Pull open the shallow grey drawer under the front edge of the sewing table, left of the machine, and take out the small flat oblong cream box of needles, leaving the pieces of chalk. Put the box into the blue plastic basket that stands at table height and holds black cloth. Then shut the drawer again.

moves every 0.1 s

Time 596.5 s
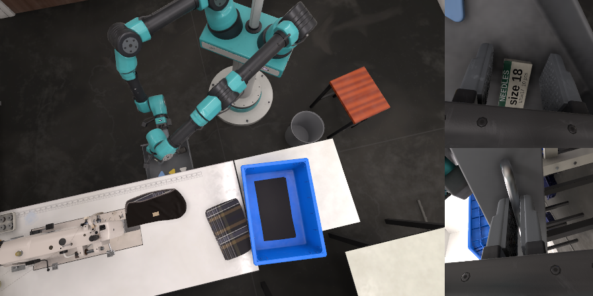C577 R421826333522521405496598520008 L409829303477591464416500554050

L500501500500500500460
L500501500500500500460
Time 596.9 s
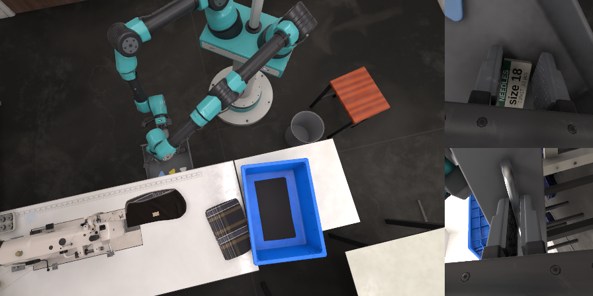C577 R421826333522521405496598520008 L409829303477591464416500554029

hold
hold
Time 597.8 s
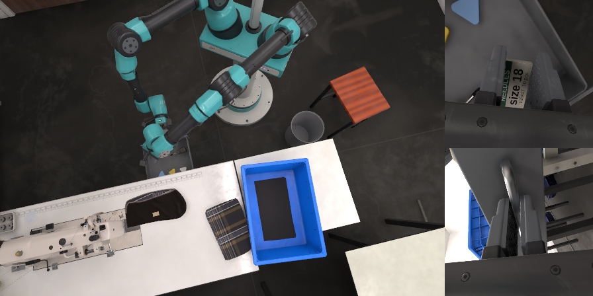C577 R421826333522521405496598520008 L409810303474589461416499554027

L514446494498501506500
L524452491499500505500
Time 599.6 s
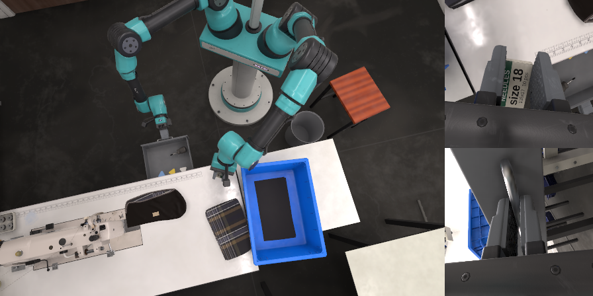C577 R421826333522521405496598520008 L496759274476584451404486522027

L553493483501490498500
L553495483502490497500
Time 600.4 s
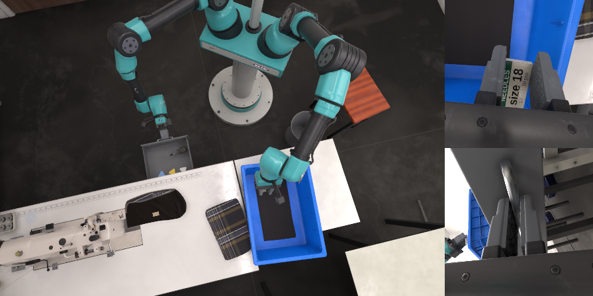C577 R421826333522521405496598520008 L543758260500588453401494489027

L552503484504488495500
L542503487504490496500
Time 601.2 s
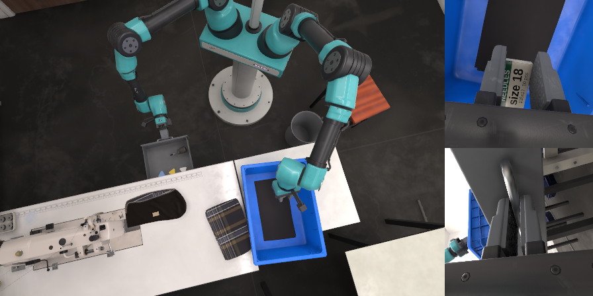C577 R421826333522521405496598520008 L560759255511591459403500475027

L501523494
L502536492
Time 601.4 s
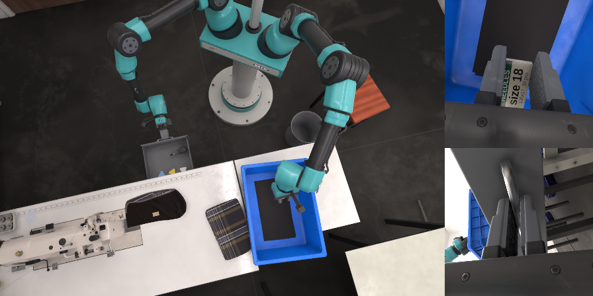C577 R421826333522521405496598520008 L560766253510591459403500475027

L503541490
L503546489
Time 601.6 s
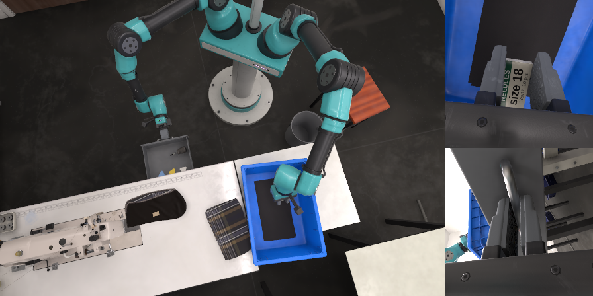C577 R421826333522521405496598520008 L561775251510591459403500475027

L502546489
L502545490
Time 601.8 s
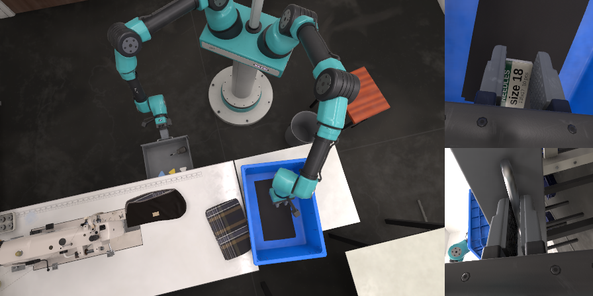C577 R421826333522521405496598520008 L561785248510591460403500476027

L503544490
L502537491
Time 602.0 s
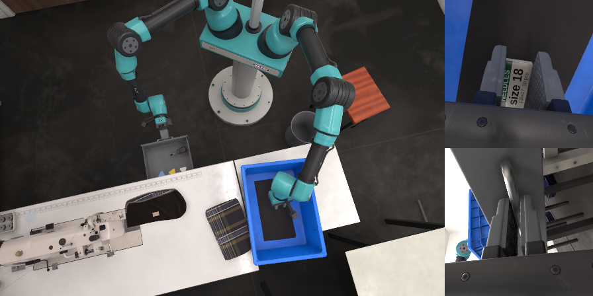C577 R421826333522521405496598520008 L562795246510591460403500476027

L502527494
L501519496
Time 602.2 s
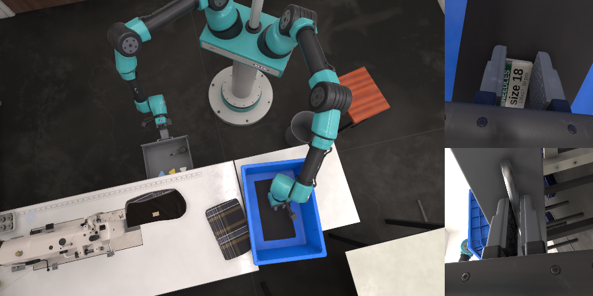C577 R421826333522521405496598520008 L562800245510591459403500475027

L501515497
L500507498
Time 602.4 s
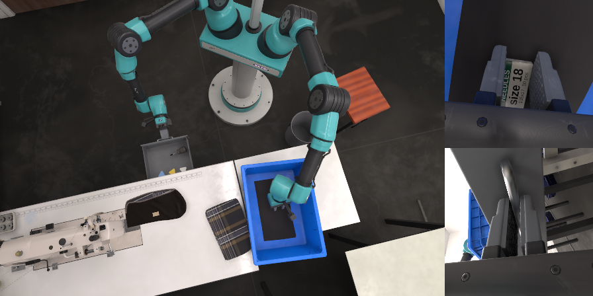C577 R421826333522521405496598520008 L563803244510591459403500476027

hold
hold
hold
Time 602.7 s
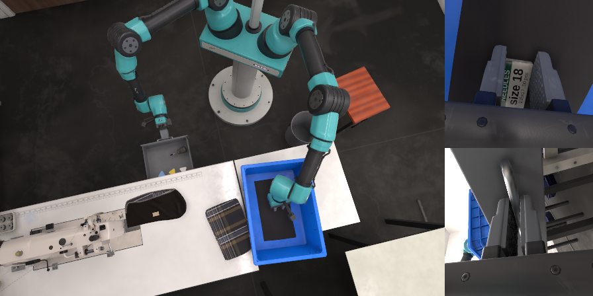C577 R421826333522521405496598520008 L563802244510591459403500476027

L500500500500500500517
hold
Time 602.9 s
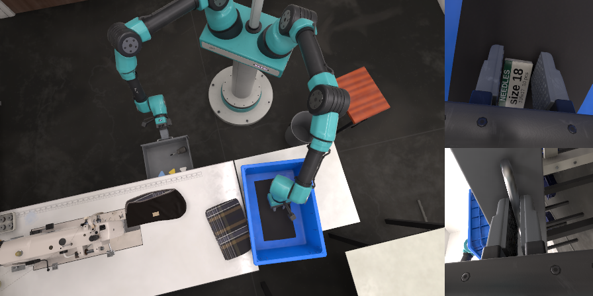C577 R421826333522521405496598520008 L563802244510591459403500476036

hold
hold
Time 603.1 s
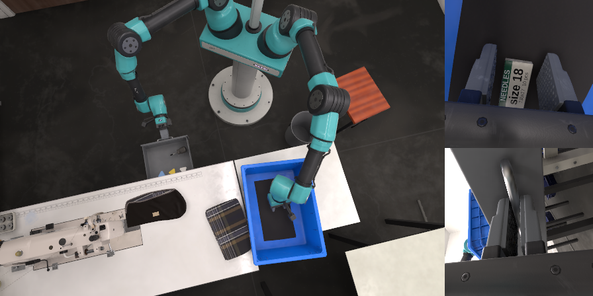C577 R421826333522521405496598520008 L563802244510591459403500476044

R499501498 L500498501
R501501487 L499487503
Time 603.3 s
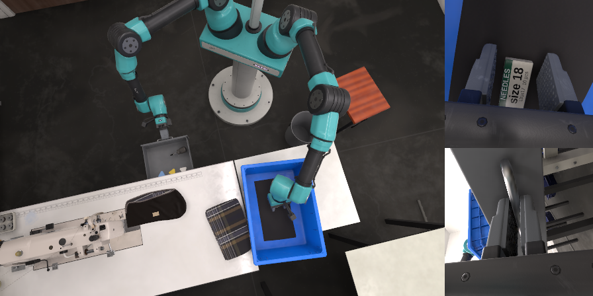C577 R421826332522521405496598520008 L563802245510591459403500476044

R504501474 L498474505
R507501462 L498460508
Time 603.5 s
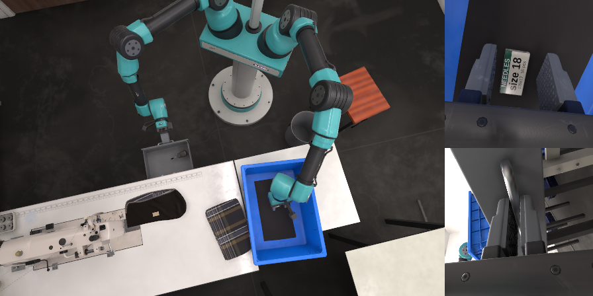C577 R422826326522521405496598520008 L562795246510591459403500476044

R508501456 L497453510
R509501453 L497449511
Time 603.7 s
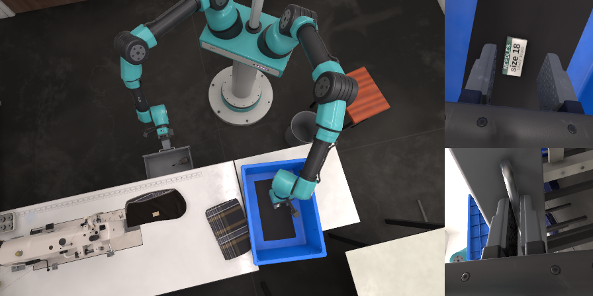C577 R424826316522521405496598520008 L561784248511591459403500475044

R509500453 L497449512500500500500
R509500452 L497449515498500500500
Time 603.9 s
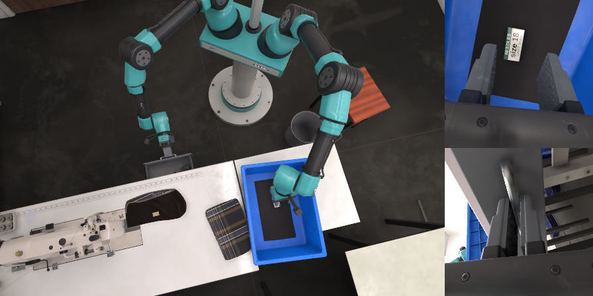C577 R427826306523521405495598521008 L561773251511590458403500475044

R510500452 L495450518497500499500
R509500455 L493455524494500498500
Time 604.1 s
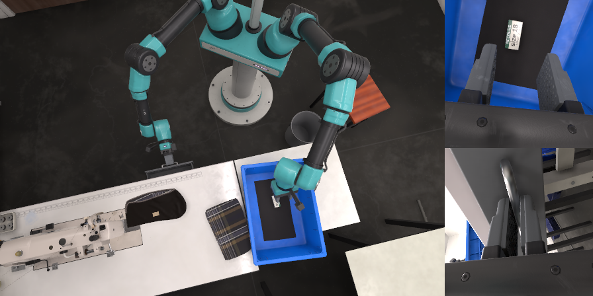C577 R429826296523521405495598521008 L560762256511589455403500475044

R509499458 L493460530491500497500
R506499468 L492467536488500497500
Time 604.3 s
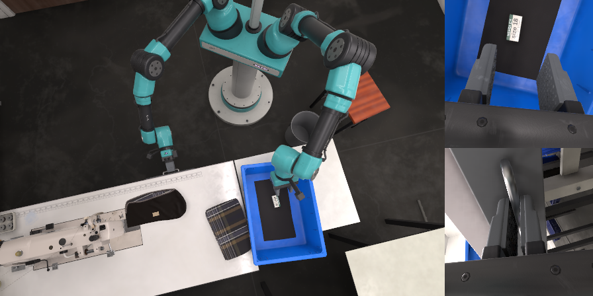C577 R431826287523521405495598521008 L558754263513585448403500476044

R504499477 L490472541485500496500
R503499483 L489476543483500496500
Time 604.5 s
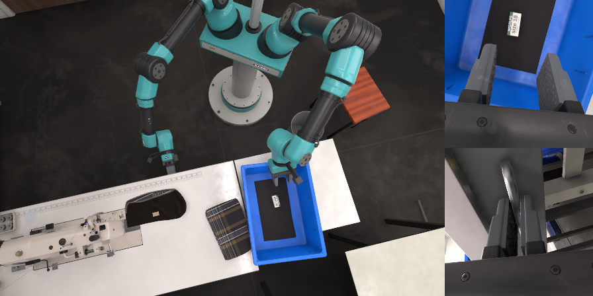C577 R432826283523521405495598521008 L556748272515577438403500476044

R503499487 L490481541484499496500
R502499492 L491485534487499496500
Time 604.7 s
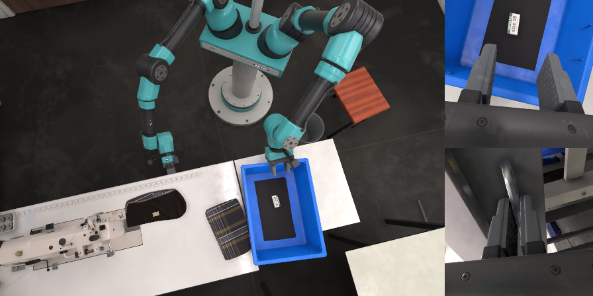C577 R432826281522521405495598521008 L553744281517569430403500476044

L493490523491500497500
R500499498 L496496512495500499500
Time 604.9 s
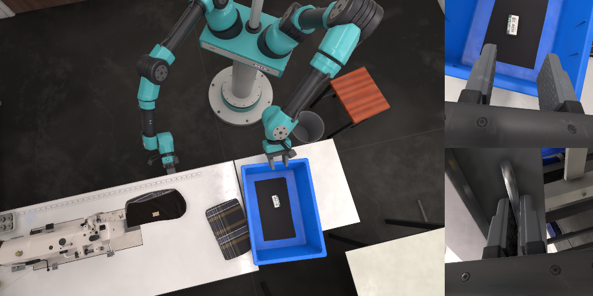C577 R432826281522521405495598521008 L552742285518565426403500476044

L500499504
hold
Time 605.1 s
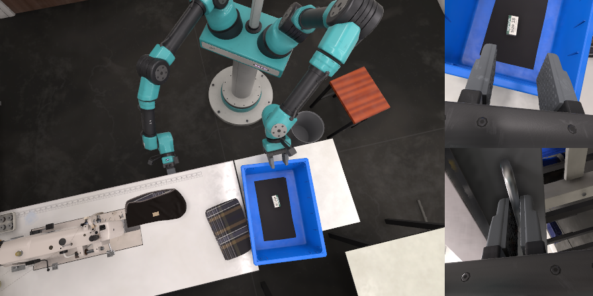C577 R432826281522521405495598521008 L552742286518564426403499476044

L500500500
R500499498499500500522
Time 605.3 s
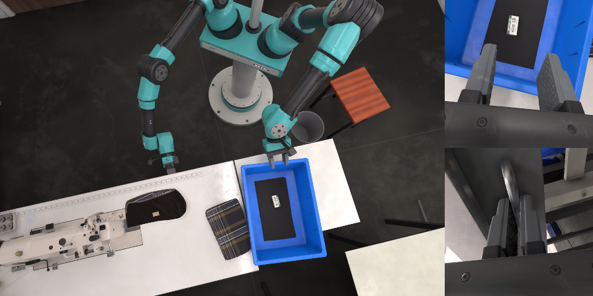C577 R432826281522521405495598521008 L552742286518564426403499476044

hold
hold
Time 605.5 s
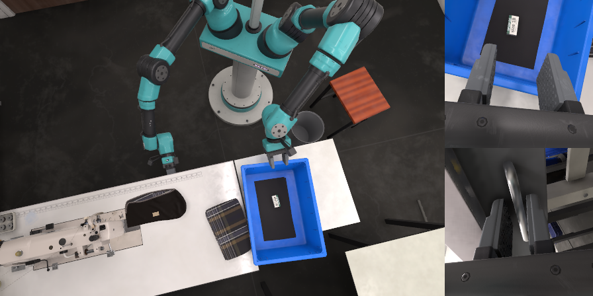C577 R432825280522521405495598520023 L552742286518564426403499476044

hold
hold
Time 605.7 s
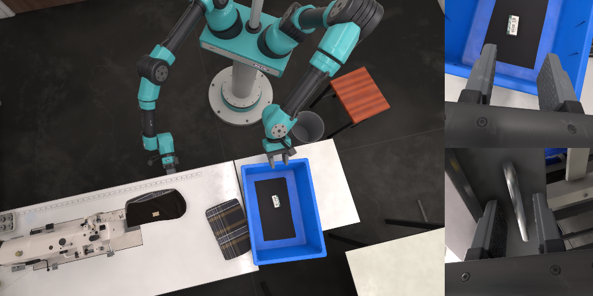C577 R432825280522521405495598520030 L552742286518564426403499476044

L500500500
R500500503
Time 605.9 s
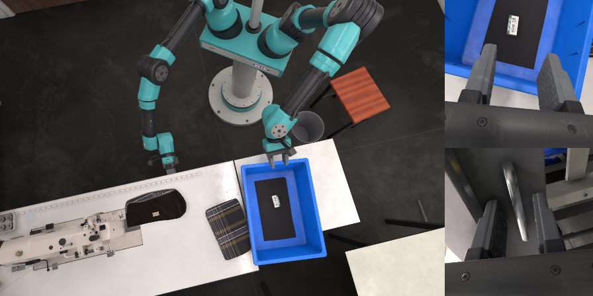C577 R432826280522521405495598520030 L552743285518564426403499476044

R498498512
R495495523
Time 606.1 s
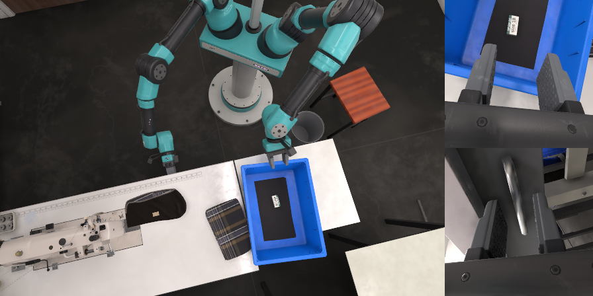C577 R432825284522521405495598520030 L552742286518564426403499476044

R491491535
R490488542
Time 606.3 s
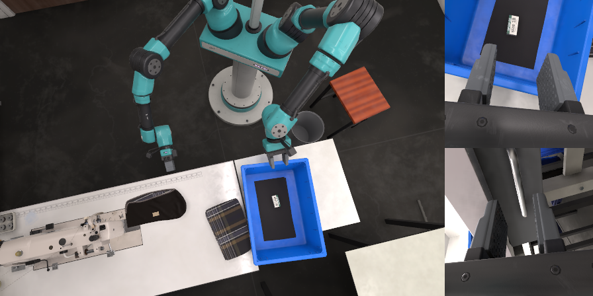C577 R429823292522521405495598520030 L552742286518564426403499476044

R490487545
R490486544
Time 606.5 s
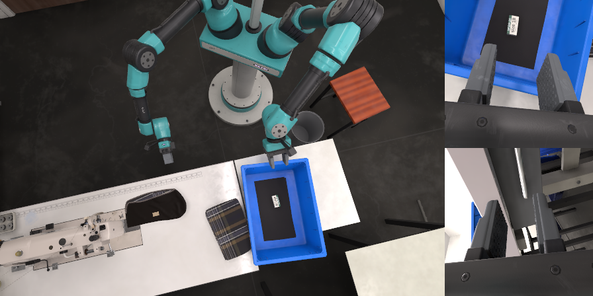C577 R427820302522521405495598520030 L552742285518564426403499476044

R492488535
R495492524
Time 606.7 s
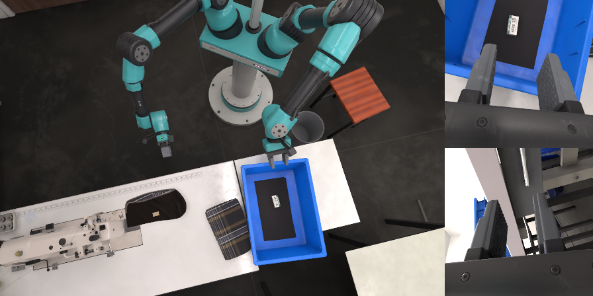C577 R426817308522521405495598520030 L552742285518564426403499476044

R498496512
hold
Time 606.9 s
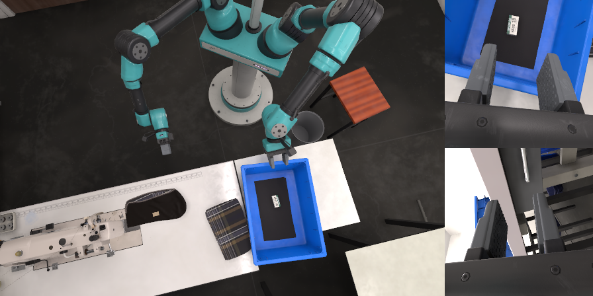C577 R425817310522521405495598520030 L552742286518564426403499476044

hold
hold
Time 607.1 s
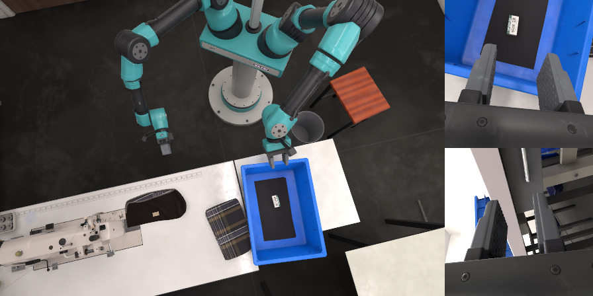C577 R425817310522520405495598520030 L552742286518564426403499476044

R500500500
hold
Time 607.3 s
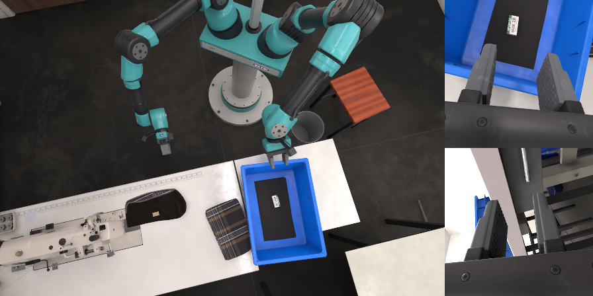C577 R425817310522520405495598520030 L552742286518564426403499476044

hold
hold
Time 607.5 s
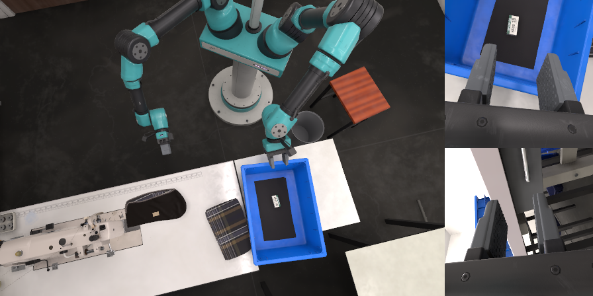C577 R425817310522520405495598520030 L552742286518564426403499476044

hold
hold
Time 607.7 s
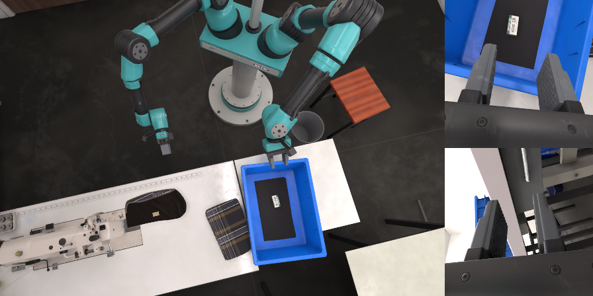C577 R425817310522520405495598520030 L552742286518564426403499476044

done
